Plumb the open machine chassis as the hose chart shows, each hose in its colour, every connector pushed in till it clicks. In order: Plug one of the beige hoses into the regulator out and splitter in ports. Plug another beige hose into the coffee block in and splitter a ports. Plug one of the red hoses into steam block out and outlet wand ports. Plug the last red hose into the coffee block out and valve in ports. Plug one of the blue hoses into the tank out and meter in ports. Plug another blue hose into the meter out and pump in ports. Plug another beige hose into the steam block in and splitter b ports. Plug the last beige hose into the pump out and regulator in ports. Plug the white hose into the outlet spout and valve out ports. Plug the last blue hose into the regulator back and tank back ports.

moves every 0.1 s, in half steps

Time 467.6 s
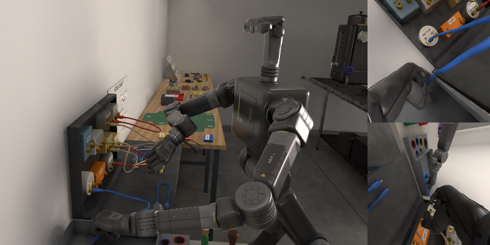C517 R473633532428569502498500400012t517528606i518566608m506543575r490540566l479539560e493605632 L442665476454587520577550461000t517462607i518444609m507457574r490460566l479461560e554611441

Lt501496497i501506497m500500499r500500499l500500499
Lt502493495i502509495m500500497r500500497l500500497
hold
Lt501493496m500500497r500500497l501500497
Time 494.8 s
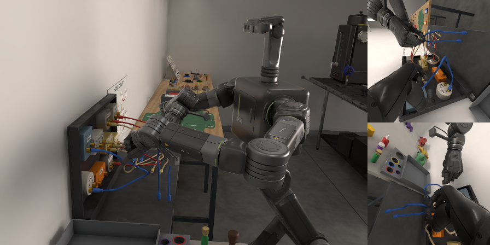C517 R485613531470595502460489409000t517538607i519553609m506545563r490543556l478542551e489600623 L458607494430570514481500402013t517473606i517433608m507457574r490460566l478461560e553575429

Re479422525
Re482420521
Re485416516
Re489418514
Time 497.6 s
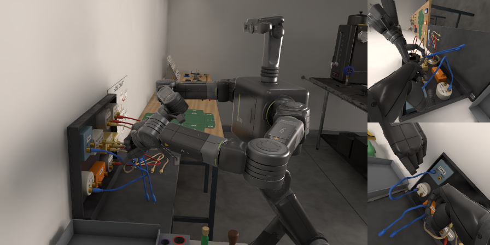C517 R463614530476597492411475461000t518538607i521553609m506545563r490543556l478542551e483575622 L458607494430570514481500402013t517473606i517433608m506457574r490460566l478461560e553575429

R477500501489530502500
R477502501489528502500
R473502500489528504500
R473506500489528504500
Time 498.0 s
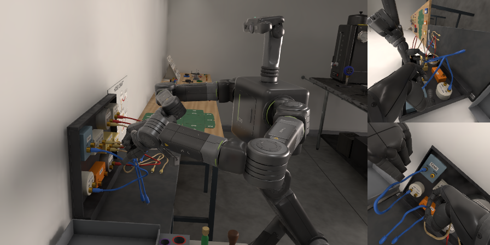C517 R457615529472596490406471482000t518538607i521553609m506545563r490543556l478542551e483578618 L458607494430570514481500402013t517473606i517433608m506457574r490460566l478461560e553575429

R477516498489524504500
R492526497493516502500
R530528497496508502500e501518481
R567524500e501516481
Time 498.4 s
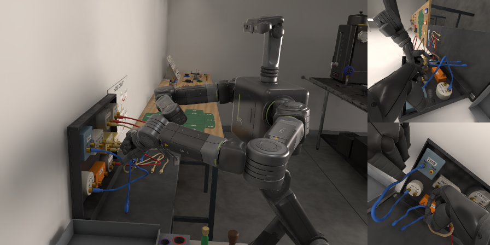C517 R459620528470595488405469493000t518538607i521553609m506545563r490543556l478542551e483582614 L458607494430570514481500402013t517473606i517433608m507457574r490460566l478461560e553575429

R587526500e503522475
R589532501e506530472 L503496502
R584540500501500498500e508534469
R580548500e509538467
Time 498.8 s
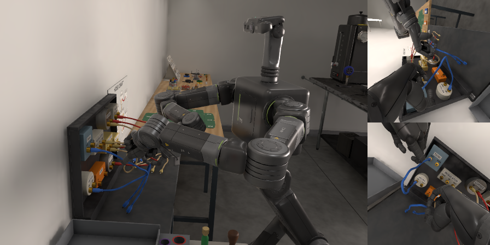C517 R477627528470595488405469493000t518538607i521553609m506545563r490543556l478542551e484588609 L459607494430570514481500402013t517473606i517433608m506457574r490460566l478461560e553575429

R573554499502500491500e511542471
R569560501501500486500e514546478
R563564502501500481500
R559570501501500481500
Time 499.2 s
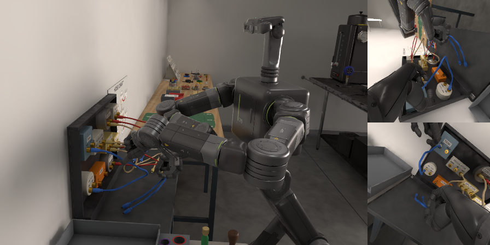C517 R491641527479597489403479493000t518538607i521553609m506545563r490543556l478542551e487597604 L458607494430570514481500402013t517473606i517433608m506457574r490460566l478461560e553575429

R550574500503500480500
R544578501501500478500e520544500
R536582502501500478500e519540504
R529582501501500478500e520538510
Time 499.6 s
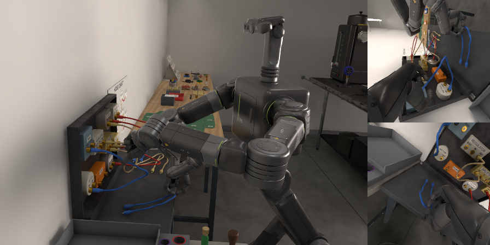C517 R500658527494599491400493493000t518538607i521553609m506545563r490543556l478542551e491607604 L458607494430570514481500402013t517473606i517433608m507457574r490460566l478461560e553575429

R520576503502500484500e518534509
R513566502500500490500i500491495e515528506
R506552502i499492495
R503536502t500509495
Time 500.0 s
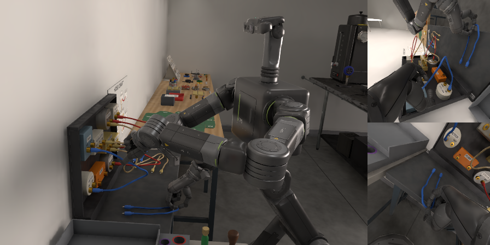C517 R502671527501600491400500493000t517538607i519553608m506545563r490543556l478542551e495613605 L458607494430570514481500402013t517473606i517433608m506457574r490460566l478461560e553575429

R502518501
hold
hold
hold
Rt501507495i501494496m500500501r500500501 Lt500499499i500502499
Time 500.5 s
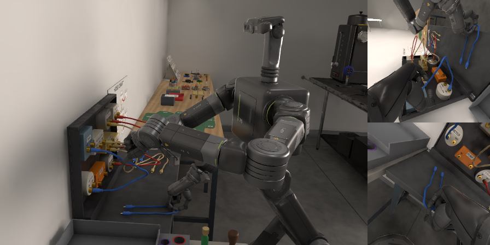C517 R502672527501600491400500493000t517538607i519553608m506545563r490543556l478542551e495614605 L458607494430570514481500402013t517473606i517433608m506457574r490460566l478461560e553575429

Rt501501497i500501498m500501503r500499504l501499503 Lt501494498i501506498m500500499r500500499l501499499
Rt500494499i499508499m500499508r500498508 Lt500499500i500502500m500500501r501500500l501500500
Rt501491501i499511500m500499509r500499506l501498507 Lt501494498i501505498m500500499r500500498l501499499
Rt500491502i499509501r500500503 Lt500501501i499498501m500500501r500500501l500500501
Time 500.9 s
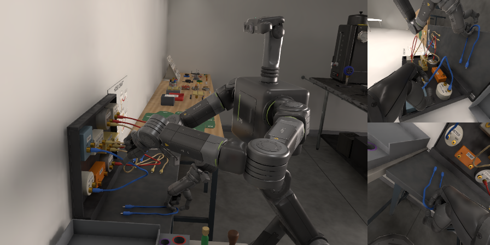C517 R502672527501600491400500493006t518532607i518562608m506544571r490541563l479539557e495614605 L458607494430570514481500402006t518468605i518438606m507457573r490460565l479461559e553575429

Rt500496500m500499504r500500502l500499504
Rm500500502r500500502 Lr500500501
Li500499500
R500486503r500499501 L505498504
R499466504502498501500r500499501 L510498503
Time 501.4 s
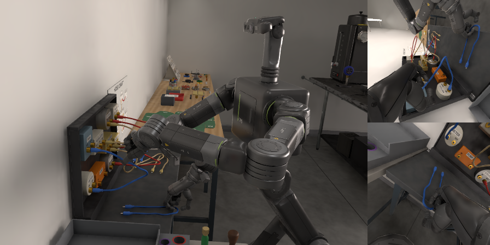C517 R502671527501600491400500493010t517529606i518565608m506544574r490541565l478539559e495614605 L459607494430570514481500402009t517470606i518435608m507457574r490460566l479461560e553575429

R496450509504490501500 L518500503e512494494
R491446516510480500500 L520500503e516494492
R486452519516472502500 L522502504e516494492
R483462522518468503500 L522504507
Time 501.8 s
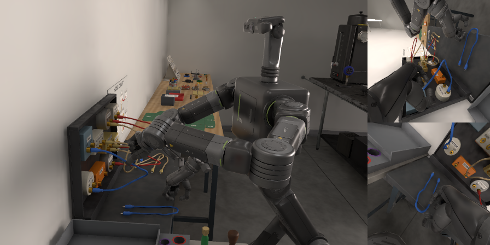C517 R500662530500600498402500480010t517529606i518565608m506544574r490540566l479539559e491607607 L462608494430570514481500402010t517470606i518435607m507457574r490460566l479461560e556574427

R481472526516468505500e478450523 L525508506500498500500
R480478527515468506500e481450526 L527514510500496500500
R479484529517468508500 L528518513502494501500
R480490527517466508500 L528522513500492500500
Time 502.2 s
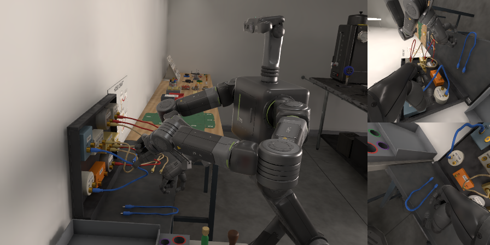C517 R496657535495599509409500458010t517529606i518565608m506544574r490540566l479539559e487597612 L467611495429570512483500401010t517470606i518435607m507457574r490460566l479461560e560574426

R481492526516466509500 L526524515500492500500
R481494526516468509500 L522524517500492500500
R479496525513468510500 L521528518500490500500
R478498523513468510500 L518528516500490500500
